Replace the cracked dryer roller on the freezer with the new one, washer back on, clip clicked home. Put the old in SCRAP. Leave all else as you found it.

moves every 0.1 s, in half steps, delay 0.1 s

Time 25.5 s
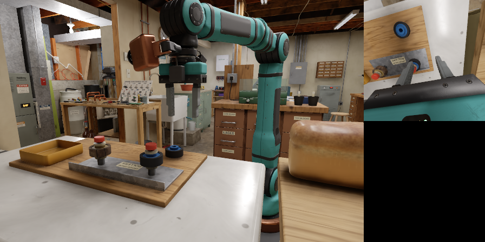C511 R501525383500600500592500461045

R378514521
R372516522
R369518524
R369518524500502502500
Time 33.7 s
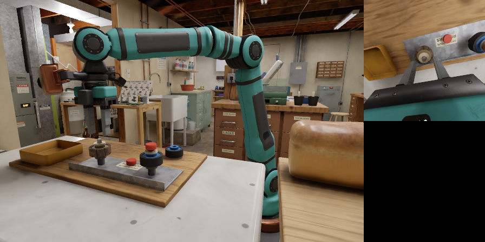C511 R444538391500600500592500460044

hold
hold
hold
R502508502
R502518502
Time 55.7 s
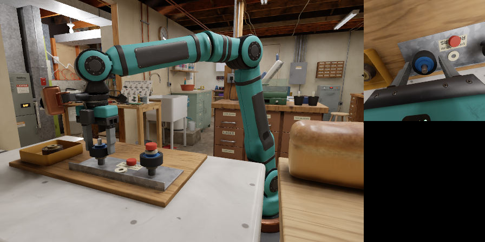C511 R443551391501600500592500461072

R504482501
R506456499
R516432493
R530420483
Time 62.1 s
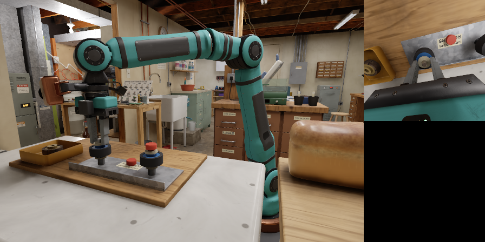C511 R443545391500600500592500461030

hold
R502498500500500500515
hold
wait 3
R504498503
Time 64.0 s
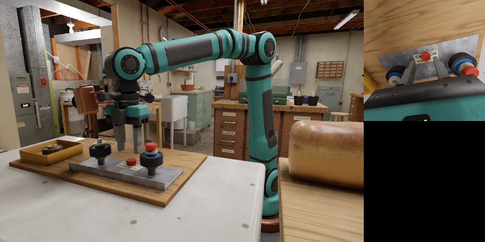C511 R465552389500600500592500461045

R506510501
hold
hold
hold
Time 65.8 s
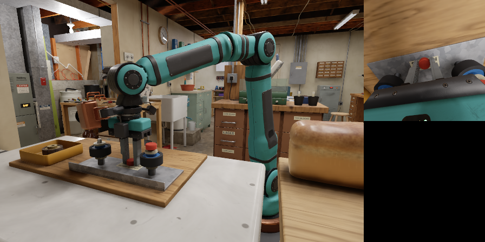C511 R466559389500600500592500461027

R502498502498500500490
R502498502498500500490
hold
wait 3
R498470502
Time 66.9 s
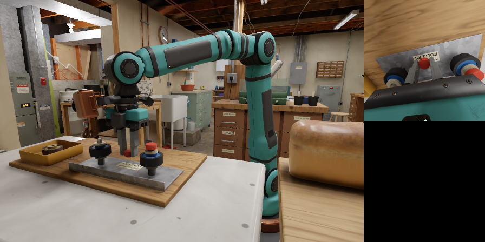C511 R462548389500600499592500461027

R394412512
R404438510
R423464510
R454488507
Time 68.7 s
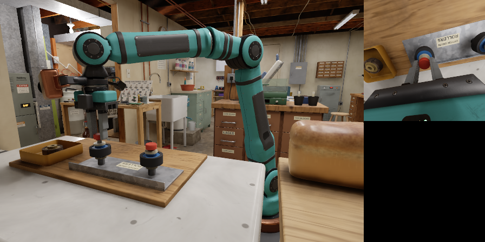C511 R443541391500600500592499461027

R502508500
hold
hold
R502500502500500500511
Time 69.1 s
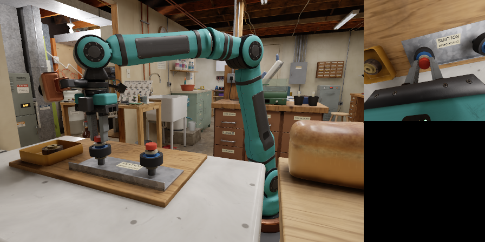C511 R444543391500600500592500461027

hold
R502498502
hold
R502494502
R502484500
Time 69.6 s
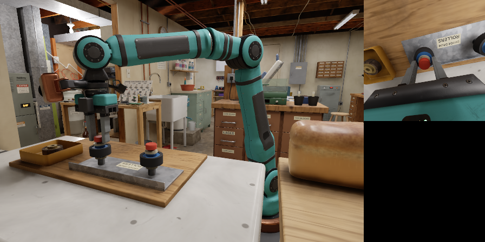C511 R443543391500600500592500461038

R502474500
R502468500
R504470503
R504478503
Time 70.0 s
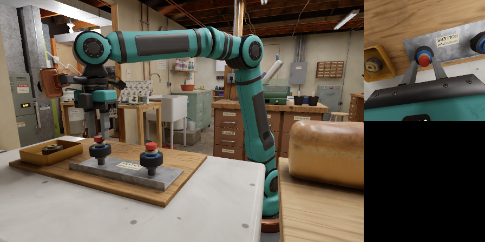C511 R443540391500600500592500461038

hold
R502492502
hold
R502496502500500500475
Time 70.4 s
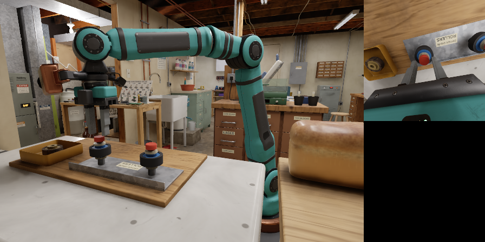C511 R444538391500600500592500461038

hold
hold
hold
R502500500
R502506502
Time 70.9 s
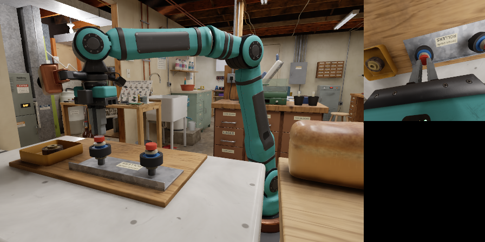C511 R444538391500600500592500461013

R502512502
R502518502
R502520502
R502522500
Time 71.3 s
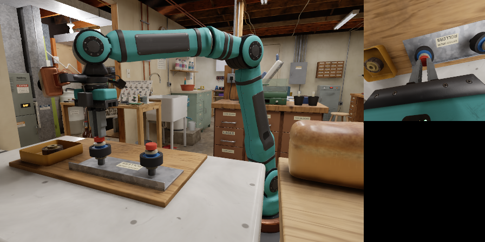C511 R444540391500600500592500461013

R502528500
R502534500
R502536500
hold
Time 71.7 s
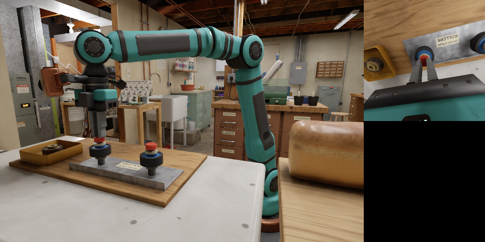C511 R444540391499600499592500460013

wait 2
R502524500
R502514500
R502504500
R502496500
R502492500
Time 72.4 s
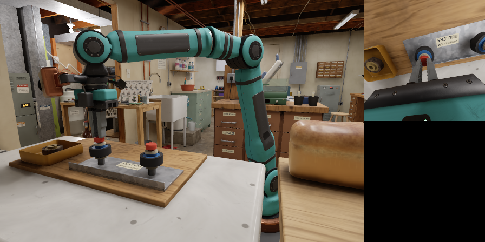C511 R443540391500600500592500460013

R502490500500500502527
R504490503
hold
hold
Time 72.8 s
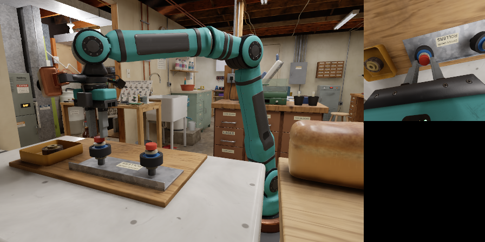C511 R444539391500600500592500461040

hold
R502504502
R502510502
R502518502
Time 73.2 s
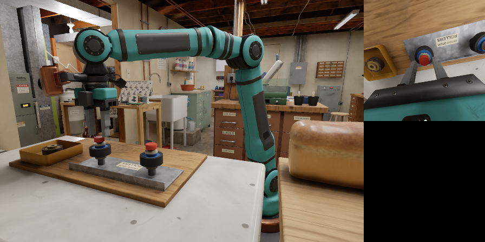C511 R444540391500600500592500460040

R502520500
R502516500
R502510500
hold
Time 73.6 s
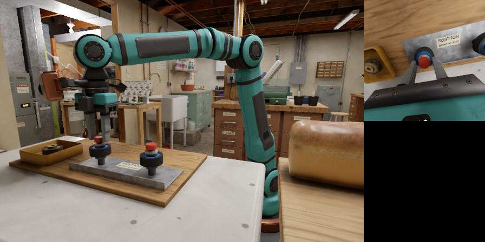C511 R444543391500600500592500460040

hold
hold
R502498502500500500460
hold
hold
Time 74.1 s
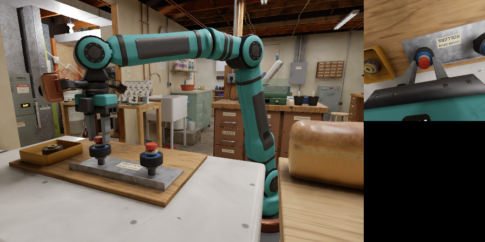C511 R444543391500600500592500460039

hold
R502496502
R502494502
hold
R504492503
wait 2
R504494503
R502496502500500500517
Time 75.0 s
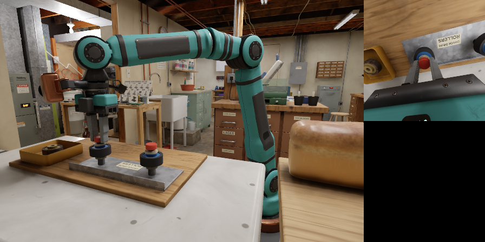C511 R443543391500600500592500460027

hold
R502498502
hold
R502496500
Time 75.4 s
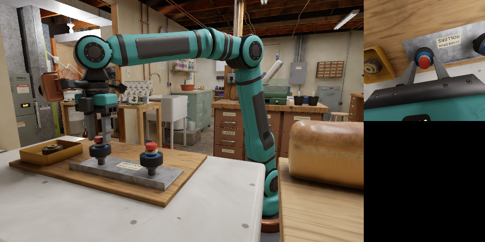C511 R444543391500600500592500460044

R502478500
R504458503
R504428509
R509406516498500500540
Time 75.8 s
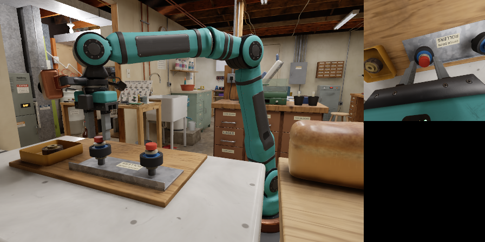C511 R444539391500600500592500460044

R514396531500500500540
R520398545500500500540
R524414554500500500532
R524434554
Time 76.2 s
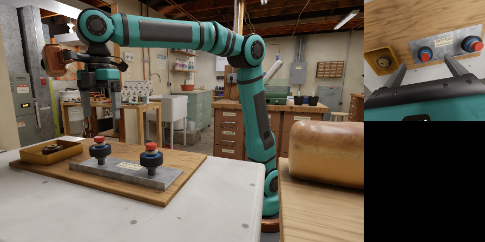C511 R445525396500600500592500461106

R519460540
hold
hold
hold
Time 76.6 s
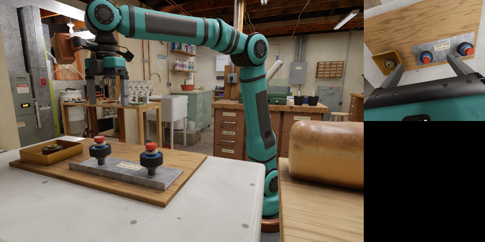C511 R448519402500600500592500461110

hold
hold
hold
hold
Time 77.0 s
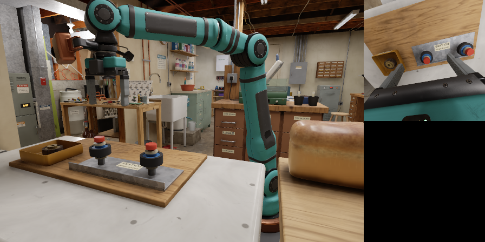C511 R448519402500600500592500461110

hold
hold
hold
hold
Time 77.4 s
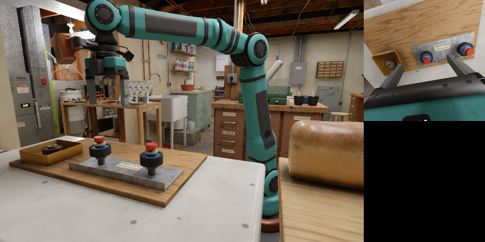C511 R448519402500600500592500461110

done
